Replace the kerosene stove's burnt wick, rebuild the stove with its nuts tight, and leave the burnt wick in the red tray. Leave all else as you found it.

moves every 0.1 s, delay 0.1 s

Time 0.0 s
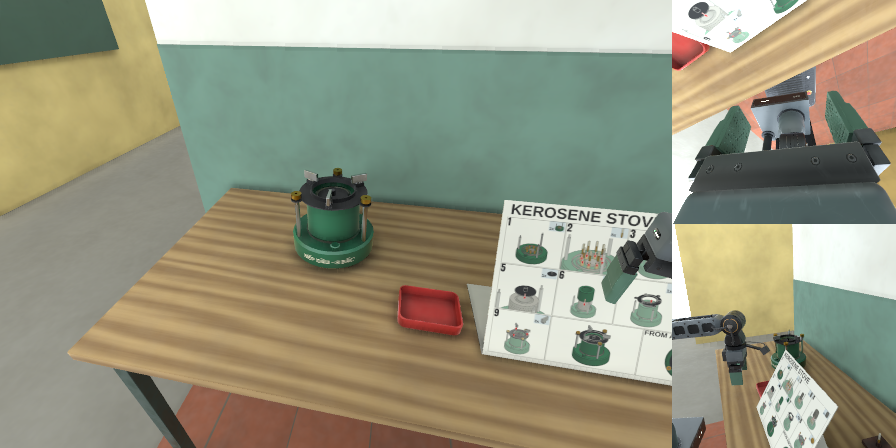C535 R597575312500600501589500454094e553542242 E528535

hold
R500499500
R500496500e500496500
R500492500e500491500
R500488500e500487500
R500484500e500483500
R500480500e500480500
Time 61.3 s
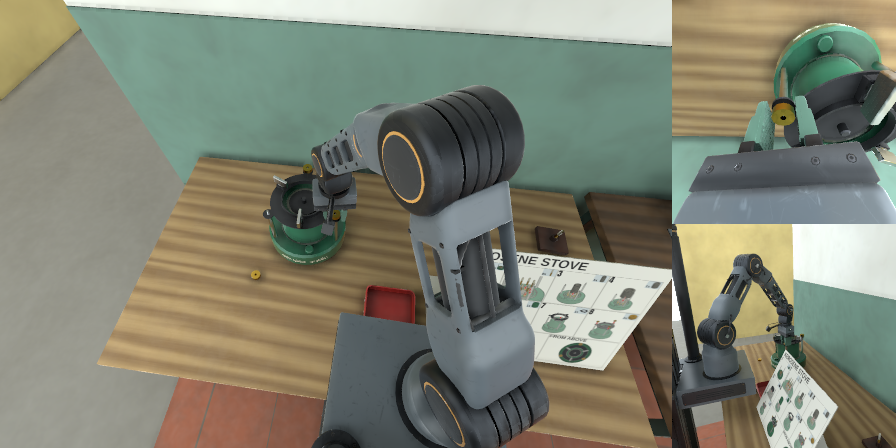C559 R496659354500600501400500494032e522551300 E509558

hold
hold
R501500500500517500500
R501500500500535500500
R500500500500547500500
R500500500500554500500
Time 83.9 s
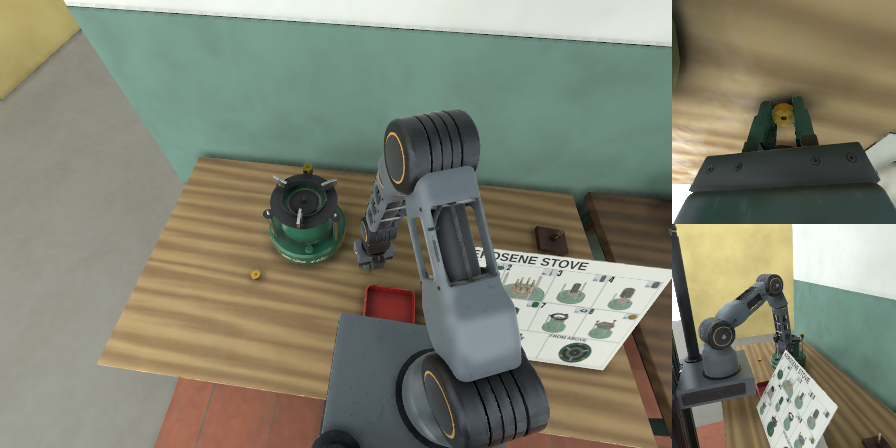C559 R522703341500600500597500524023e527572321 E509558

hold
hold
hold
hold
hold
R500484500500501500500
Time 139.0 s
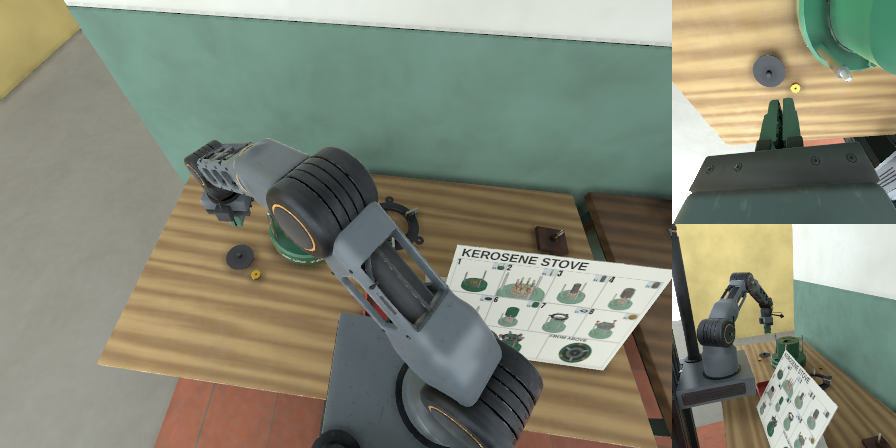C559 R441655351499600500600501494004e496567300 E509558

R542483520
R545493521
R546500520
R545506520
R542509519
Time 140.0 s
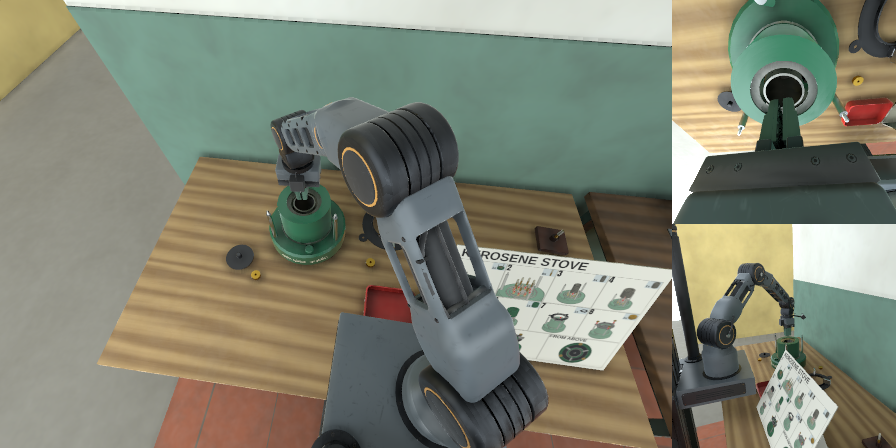C559 R476654367500600500600500494004e513560306 E509558

hold
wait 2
R500511501
R500521501
R500524501
R500522500
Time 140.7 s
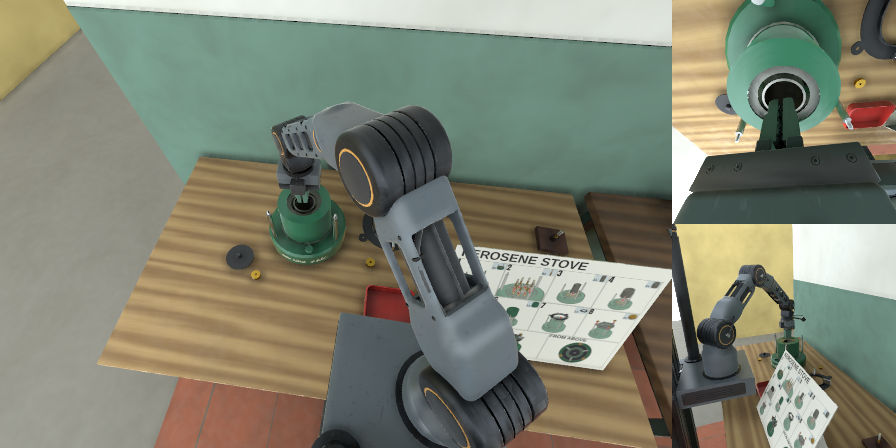C559 R476659367500600500600500494004e512562307 E509558

R500518500
R500514500500500500520
R500508500
R500504500
hold
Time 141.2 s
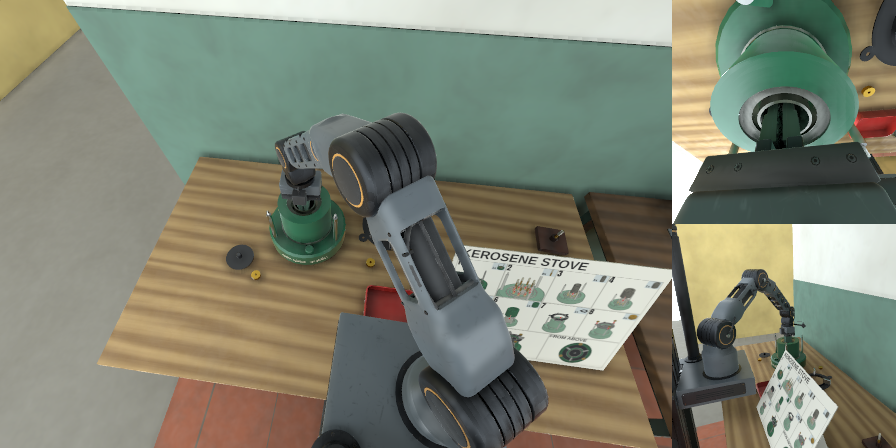C559 R476668367500600500600500494005e510567310 E509558

hold
hold
hold
hold
R500486500
R500471500
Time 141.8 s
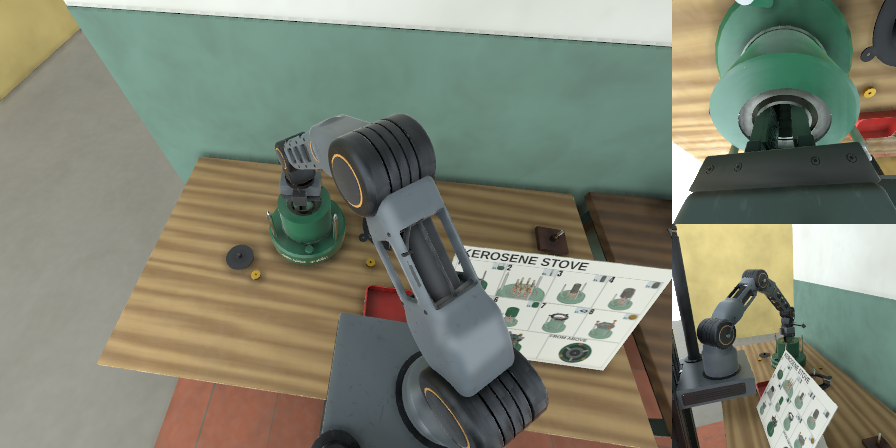C559 R476668367500600500600500494019e510567310 E509558

R500459500
R500453500
R500450500
R500451500
R500460500
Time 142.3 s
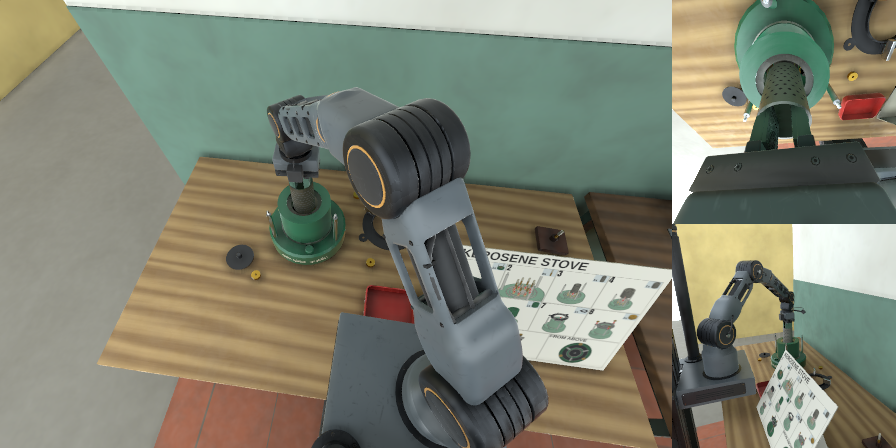C559 R476641367500600500600500494019e515555302 E509558

R500472501
R500486501
hold
hold
hold
hold
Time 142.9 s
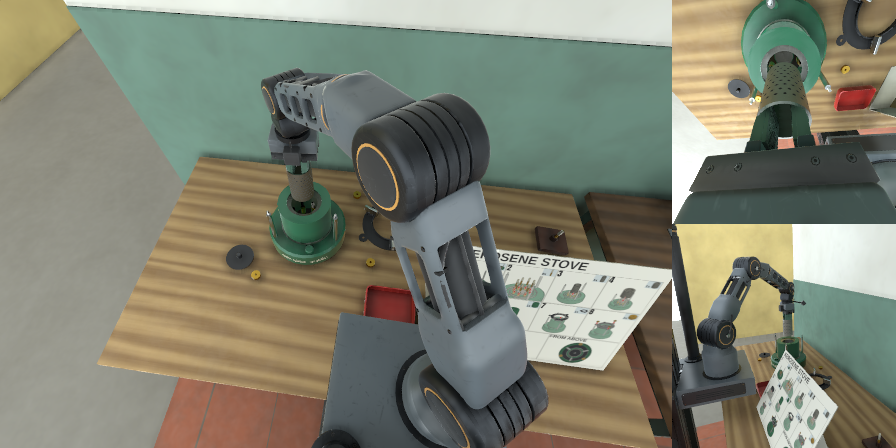C559 R476633367500600500600500494019e516554300 E509558

R494497485
R486496469
R481501458
R480509455
R480517455
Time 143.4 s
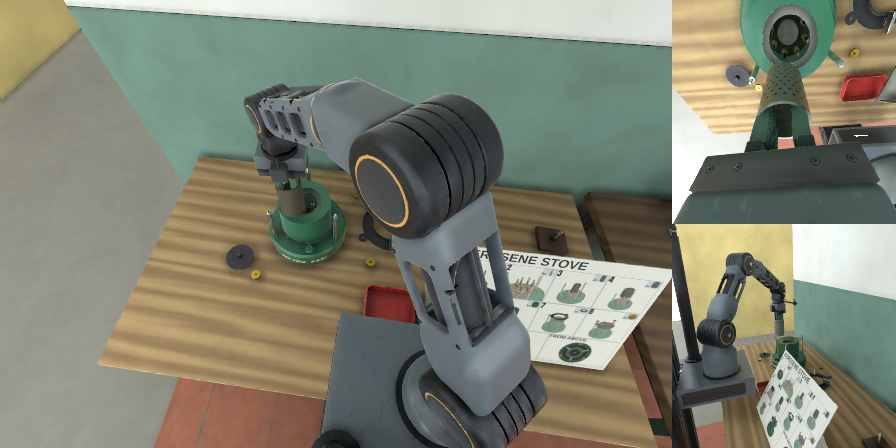C559 R469634354500600500600500494019e515549294 E509558

R481523457
R483531461
R485537465
R487542471
R490546476
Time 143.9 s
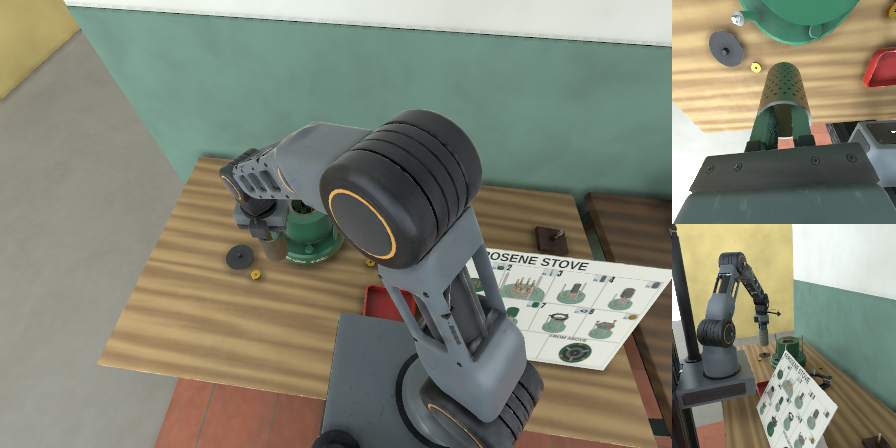C559 R460650332500600500600500494019e510548287 E509558

R493549482
R495550488
R497548492
R499542496
R500530498
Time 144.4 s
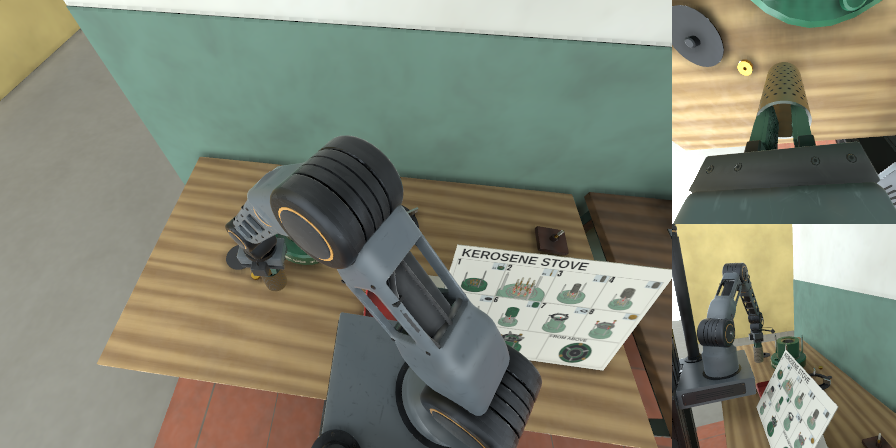C559 R456677324500600500600500494019e498559292 E509558

R500517500
R500507500
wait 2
R500502500500500500490
R500502500500500500490
R500502500500500500490
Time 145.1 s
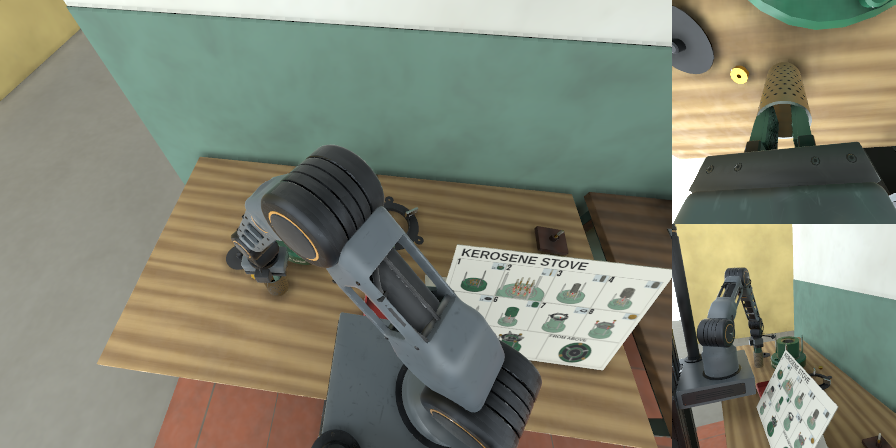C559 R456684324500600500600500494019e494565295 E509558

hold
R501501500500500499492
hold
R500499500
hold
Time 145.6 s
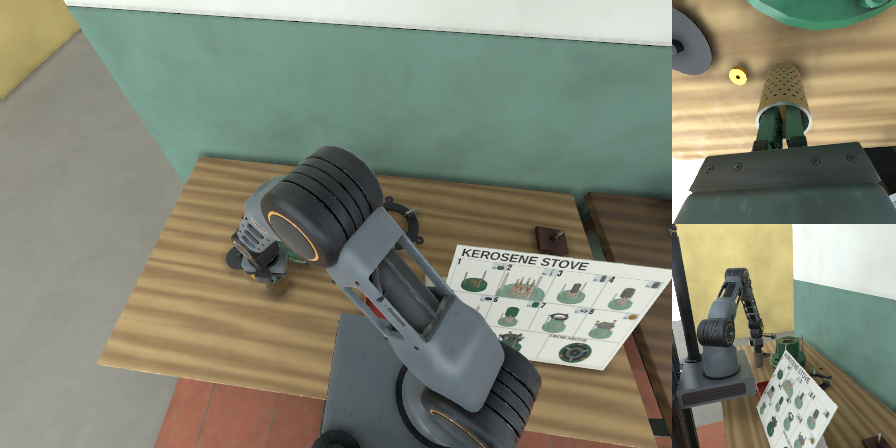C559 R456684324500600500600500493008e494565294 E509558

hold
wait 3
R500486500500500500503
R500471502500500500540
R503461507500500501540
R506458514499500500540
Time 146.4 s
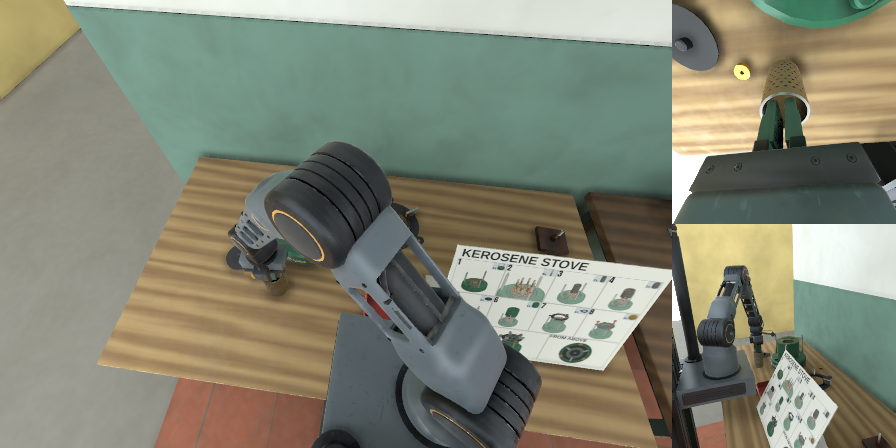C559 R456678324500600500600500494007e496561293 E509558

R510461523499500500540
R514466530500500500537
R517473536
R518479540
R519486543
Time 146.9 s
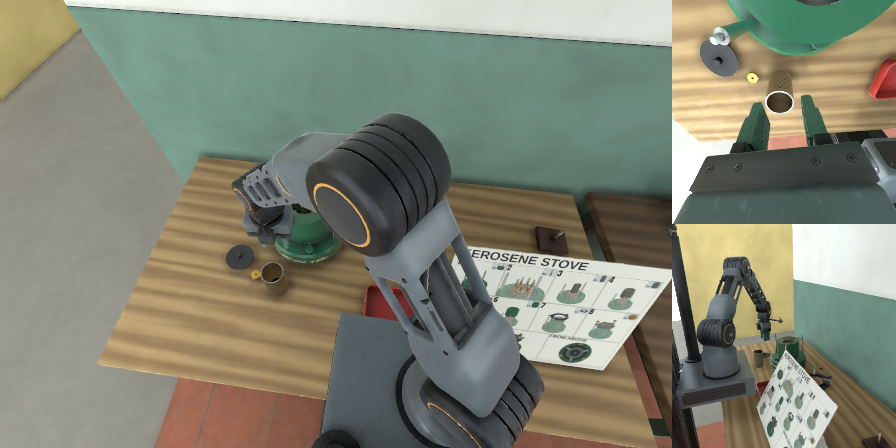C559 R464657340500600500600500494050e508553294 E509558

R520491544
R520496543
R519500541
R514503532
R509503521
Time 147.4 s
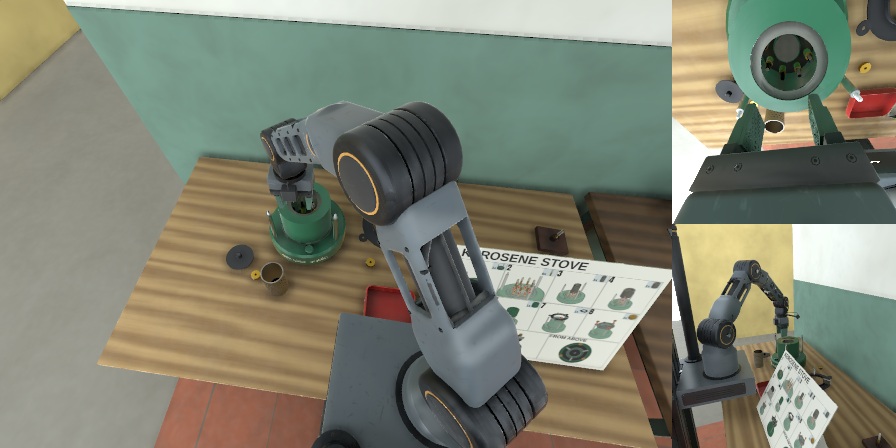C559 R473653361500600500600500494056e512558303 E509558

R505502510
hold
hold
hold
hold
hold
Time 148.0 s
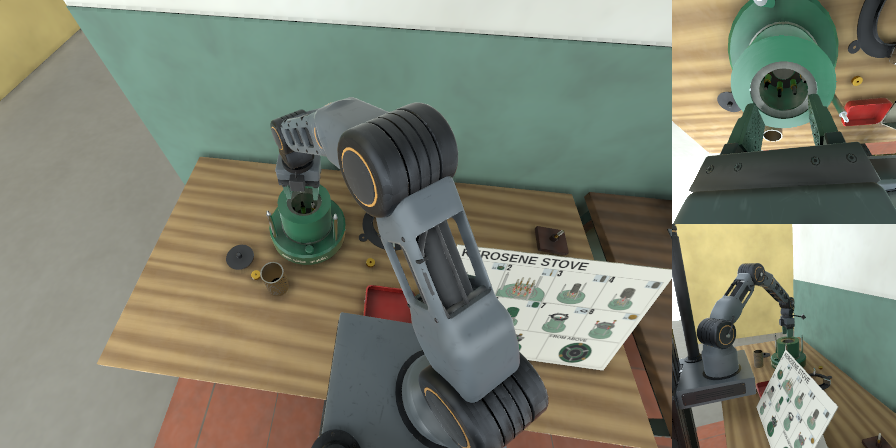C559 R476654367500600500600500494056e513560306 E509558

R499511500
R499522500
R499523500
R500516500500500500516
R500509500
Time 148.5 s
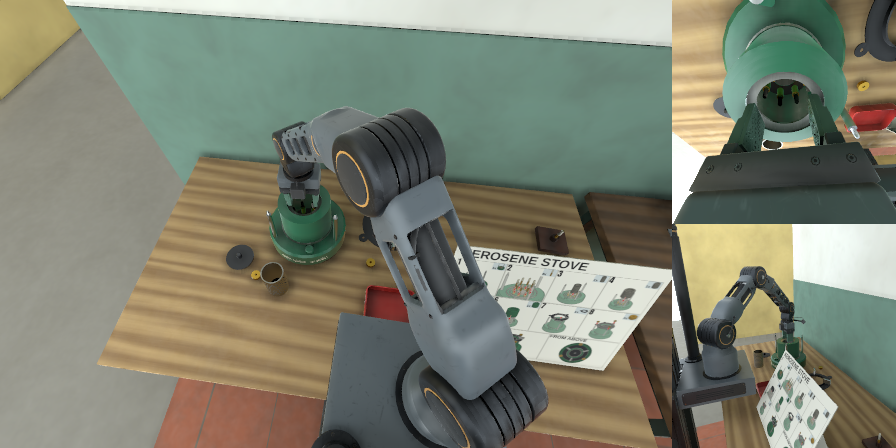C559 R475662367500600500600500494056e511564308 E509558

R500504500
R500501500
hold
hold
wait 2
R500486500
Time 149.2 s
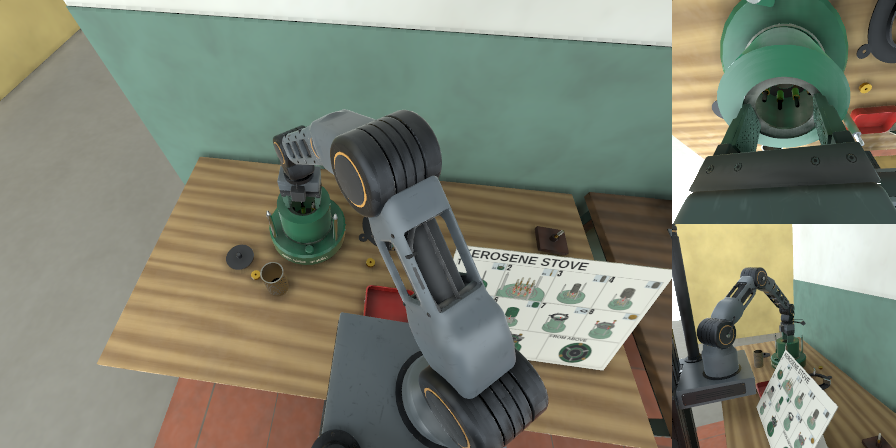C559 R475664367500600500600500494067e511565309 E509558

R500471500
R500458500
R500452500
R500449501
R500451501
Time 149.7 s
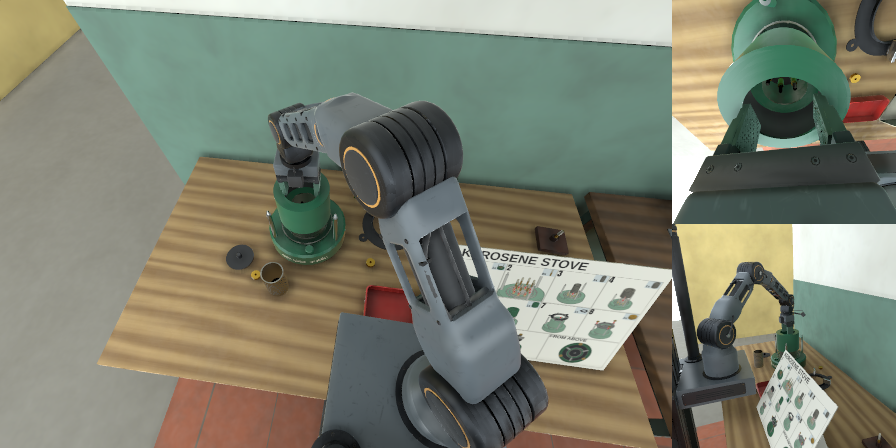C559 R475648367500600500600500494067e514558304 E509558

R500460500
R500472500
R500485500
hold
hold
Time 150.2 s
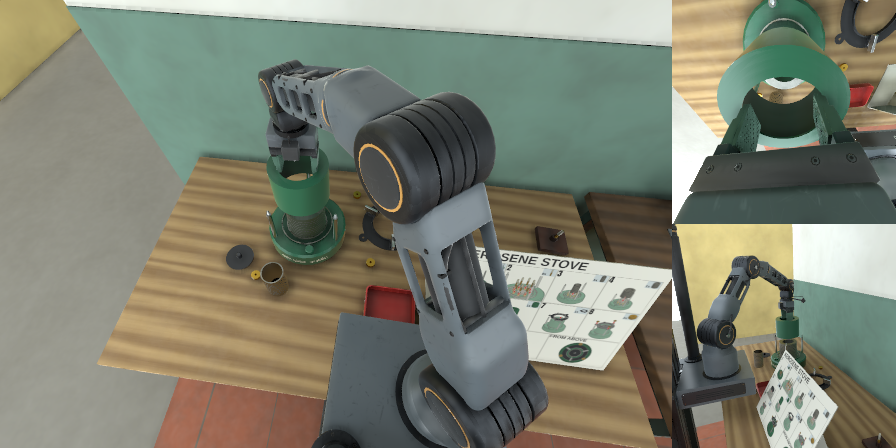C559 R475629367500600500600500494067e517552299 E509558

hold
R498496490
R495494478
R492496464
R489501454
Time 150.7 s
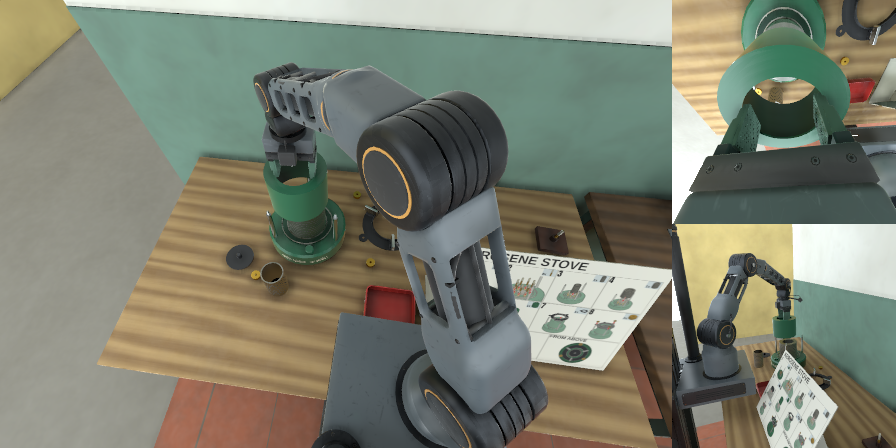C559 R474628361500600500600500494067e517550296 E509558

R488504451
R489506451
R489508451
R489510451
R489512451
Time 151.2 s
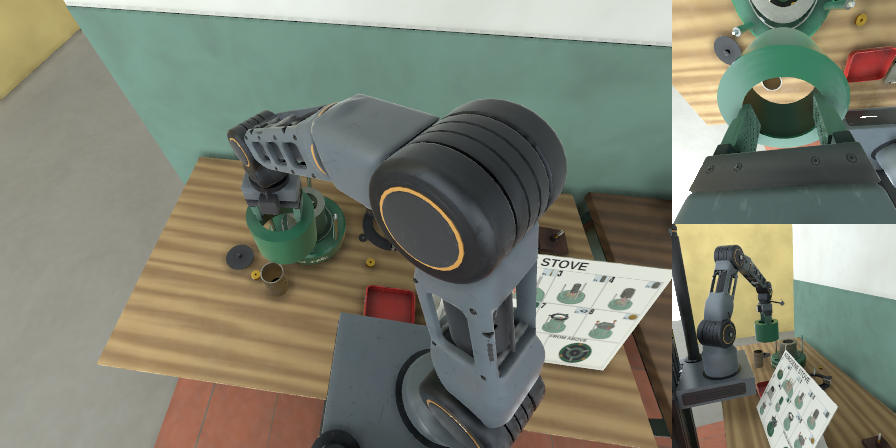C559 R468632334500600500600500494067e519542282 E509558

R489514452
R489517454
R490520455
R490523457
R491527459
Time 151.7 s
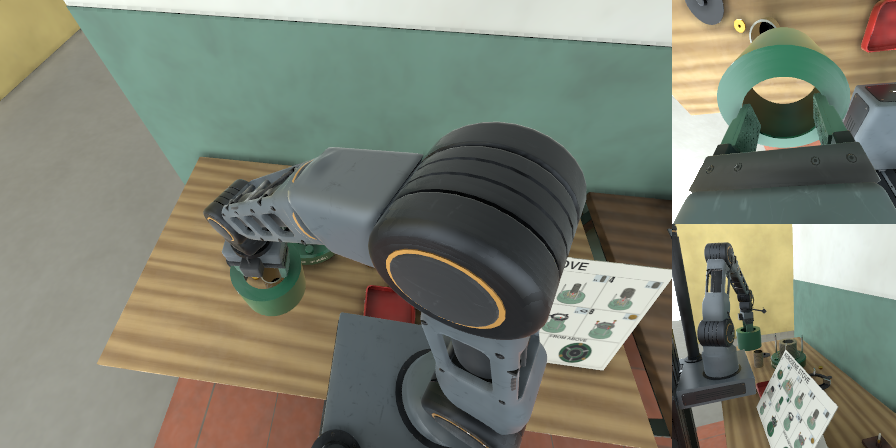C559 R462642308500600500600500494067e518540272 E509558

R492534465
R494541472
R496546483
R499548493
R500545499
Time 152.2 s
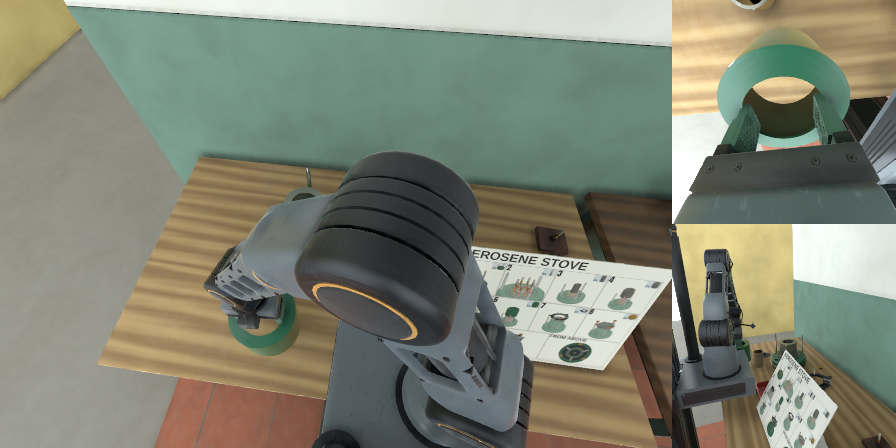C559 R458664293500600500600500494067e506545272 E509558

R500539500
R501527500
R501516500
R500507501
hold
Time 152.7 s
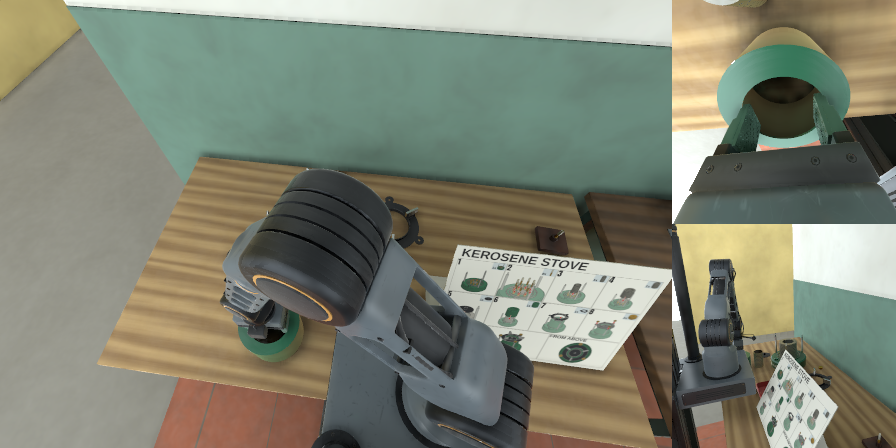C559 R458679293500600500600500494067e494555277 E509558

hold
R500502500500500500490
hold
hold
hold
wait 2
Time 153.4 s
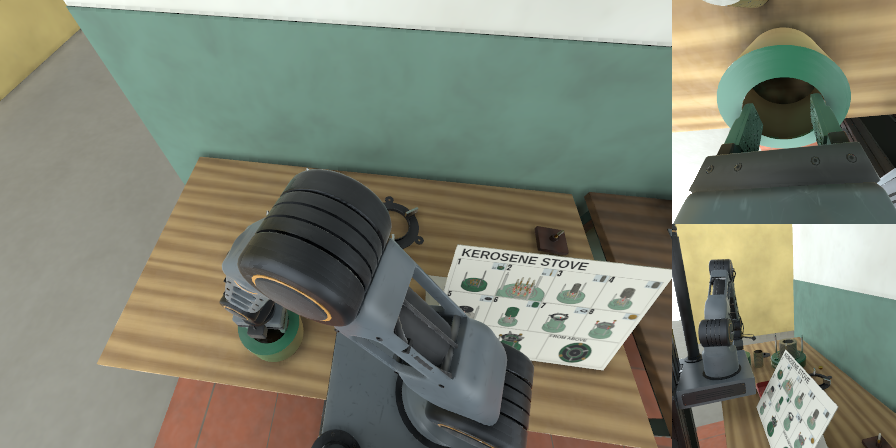C559 R458680293500600500600500494057e494555277 E509558

hold
hold
R501485503500500500472
R502470507
R505465521
R508469535
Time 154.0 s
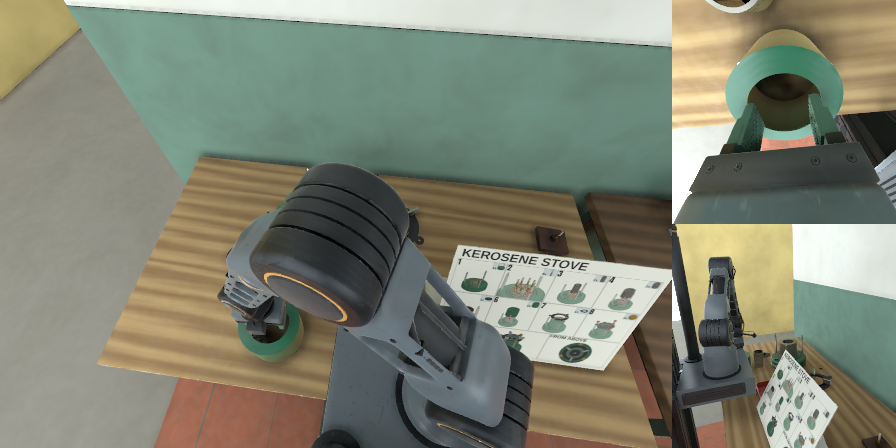C559 R459673294500600500600500494053e498551276 E509558

R510475546
R512480550
R512485552
R512488553
R513491553
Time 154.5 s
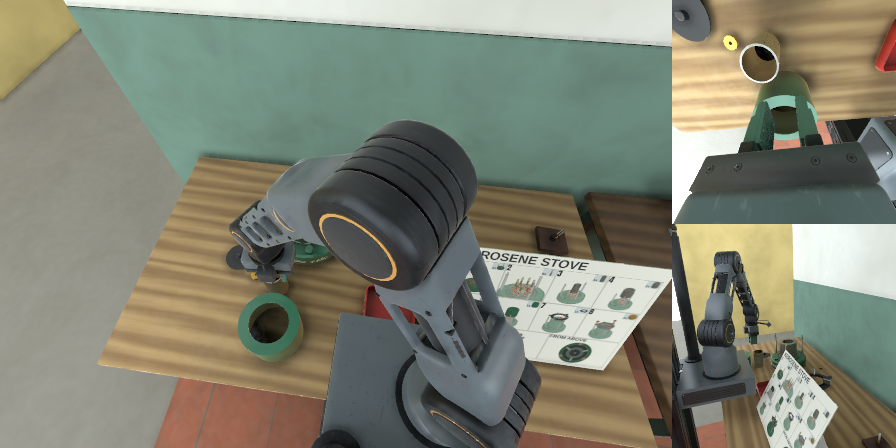C559 R464660318500600500600500494029e508547284 E509558

R513492553
R513494554
R512495554
R512496554
R512497552
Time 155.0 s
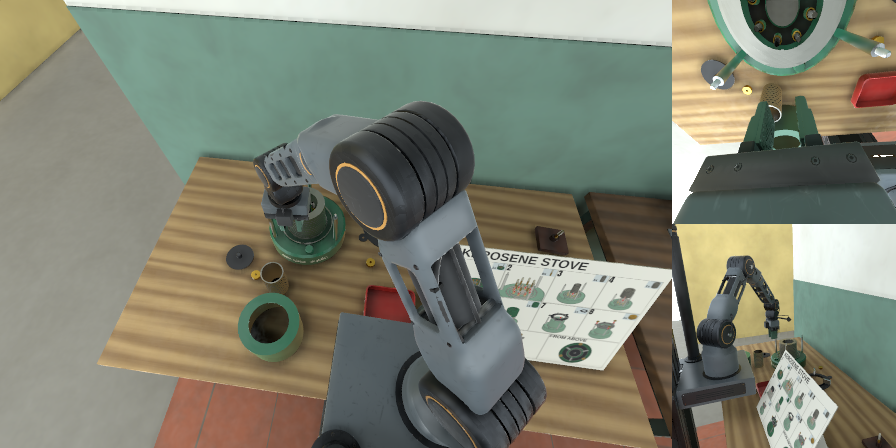C559 R471655348500600500600500494029e511553296 E509558

R510498541
R507499528
R503500514
R501500504
hold
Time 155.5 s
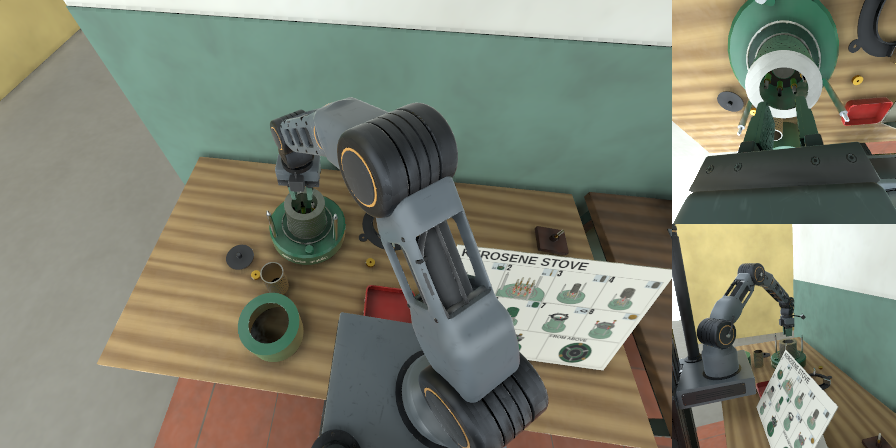C559 R476654367500600500600500494029e513560306 E509558

hold
hold
R500511500
R500521500
R500524500
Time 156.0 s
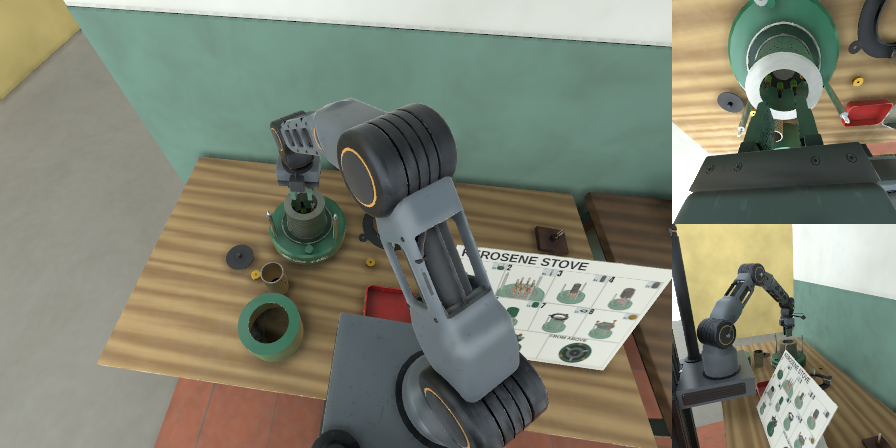C559 R476656367500600500600500494029e512561307 E509558

R500522499
R500518499
R500514500500500500517
R500508501
R500504500
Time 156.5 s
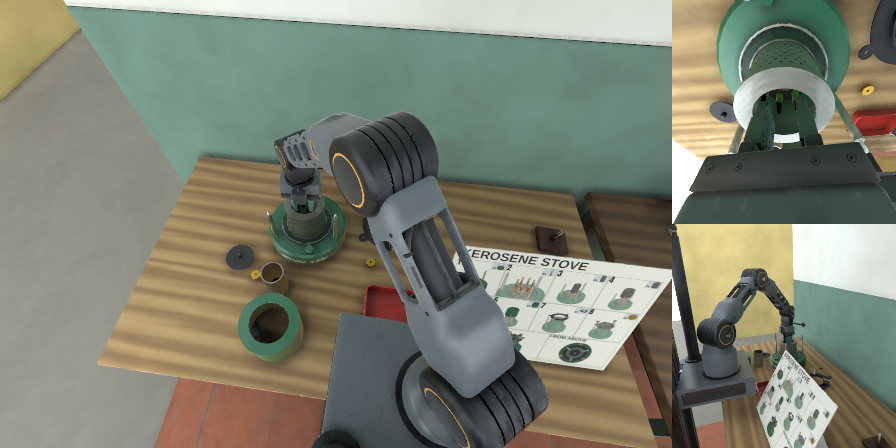C559 R476667367500600500600500494029e510566310 E509558

hold
hold
hold
hold
hold
R500486500
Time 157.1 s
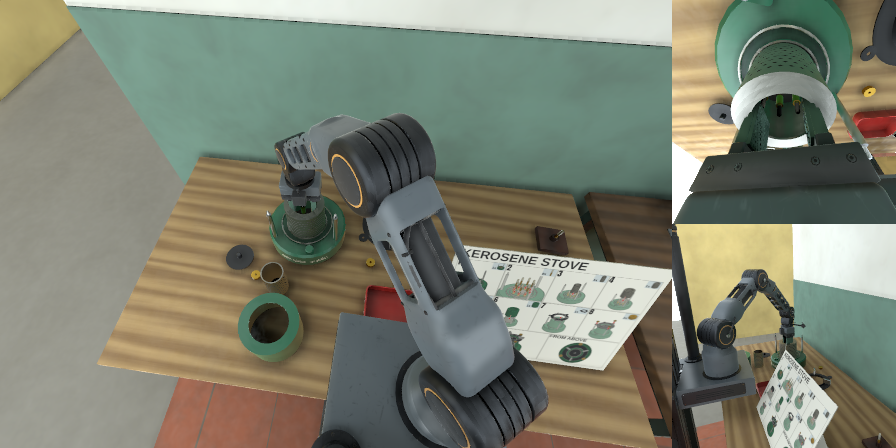C559 R475668367500600500600500494043e510567310 E509558

R500471500
R500459500
R500453500
R500449501
R500451501
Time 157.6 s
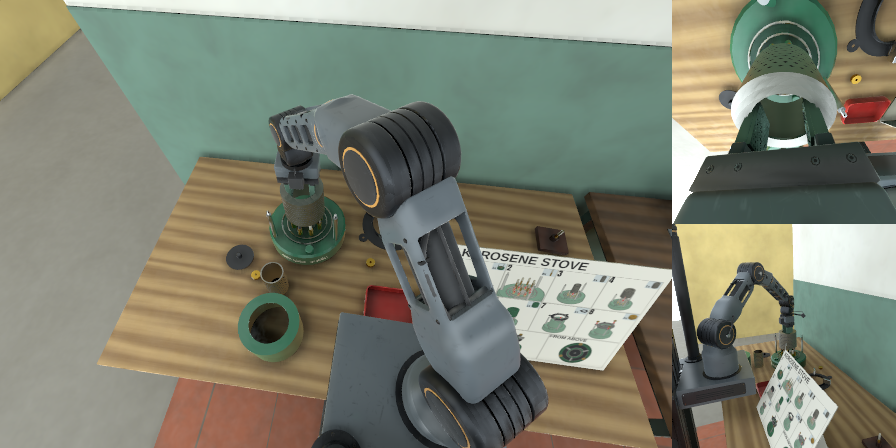C559 R475649367500600500600500494043e513559305 E509558

R500460500
R500472500
R500485500
hold
hold
